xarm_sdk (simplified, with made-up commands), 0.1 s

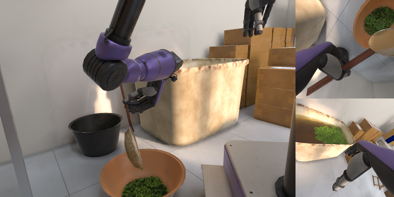R 663 8 738, 0 0 -100, 100 0 0, 168, tips 26 -19 216, 37 182 218, 7 183 219, -22 184 213, -49 181 180. L 487 663 387, -40 88 -26, -50 3 86, 34, tips 27 -51 218, 37 -112 219, 7 -111 219, -22 -109 213, -48 -110 191. Camera -485 336 683, 94 21 -25, 20 -98 -6
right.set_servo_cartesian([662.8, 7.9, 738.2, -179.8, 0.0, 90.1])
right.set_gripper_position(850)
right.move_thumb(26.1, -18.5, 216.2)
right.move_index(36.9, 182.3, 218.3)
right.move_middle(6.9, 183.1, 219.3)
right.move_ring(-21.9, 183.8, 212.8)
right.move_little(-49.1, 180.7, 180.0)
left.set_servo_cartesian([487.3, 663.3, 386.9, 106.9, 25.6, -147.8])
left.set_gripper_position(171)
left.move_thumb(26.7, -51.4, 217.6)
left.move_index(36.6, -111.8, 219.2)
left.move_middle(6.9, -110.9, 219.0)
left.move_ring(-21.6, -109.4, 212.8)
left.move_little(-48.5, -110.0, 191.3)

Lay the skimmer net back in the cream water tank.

right.set_servo_cartesian([662.7, 8.0, 738.3, -180.0, 0.0, 90.0])
left.set_servo_cartesian([493.9, 689.8, 413.8, 117.3, 26.9, -140.2])
left.set_gripper_position(97)
left.move_thumb(22.7, -78.5, 209.5)
left.move_index(35.6, -94.8, 214.2)
left.move_middle(7.3, -101.9, 215.4)
left.move_ring(-21.3, -106.0, 211.8)
